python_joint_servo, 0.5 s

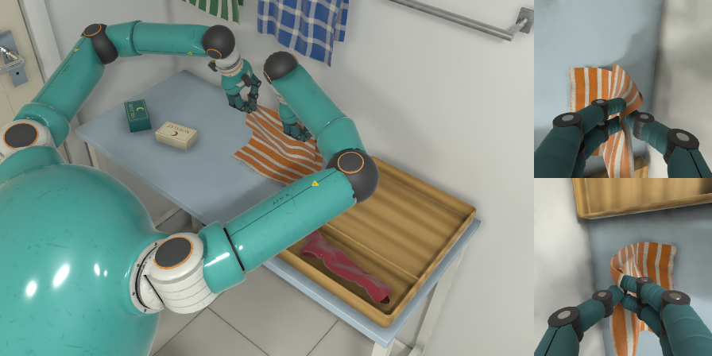R joints 130 56 -74 95 -98 89 69, 618 -85 166, 41 0 -91, -91 1 -41, 0, tips 0 -8 146, 12 4 147, -12 4 147. L joints 128 56 -71 96 -99 89 68, 617 89 166, 42 0 -91, 91 -1 42, 0, tips 0 8 145, 12 -5 146, -12 -4 146. Torso joints 309. Base. Camera -224 -683 966, 56 47 -68, 65 -76 1
right.servo_j([2.266, 0.970, -1.286, 1.654, -1.711, 1.547, 1.201])
right.gripper.move(0.000)
right.move_thumb(0.000, -0.008, 0.146)
right.move_index(0.012, 0.004, 0.147)
right.move_middle(-0.012, 0.004, 0.147)
left.servo_j([2.237, 0.984, -1.248, 1.677, -1.733, 1.557, 1.184])
left.gripper.move(0.000)
left.move_thumb(0.000, 0.008, 0.145)
left.move_index(0.012, -0.005, 0.146)
left.move_middle(-0.012, -0.004, 0.146)
torso.move(0.309)
base.move(0.000, 0.000, 0.000)

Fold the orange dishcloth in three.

right.servo_j([2.215, 0.924, -1.309, 1.550, -1.763, 1.481, 1.139])
right.move_thumb(0.000, 0.008, 0.138)
right.move_index(0.012, -0.008, 0.141)
right.move_middle(-0.012, -0.008, 0.141)
left.servo_j([2.187, 0.940, -1.272, 1.572, -1.786, 1.490, 1.120])
left.move_thumb(0.000, -0.006, 0.138)
left.move_index(0.012, 0.005, 0.141)
left.move_middle(-0.012, 0.007, 0.140)
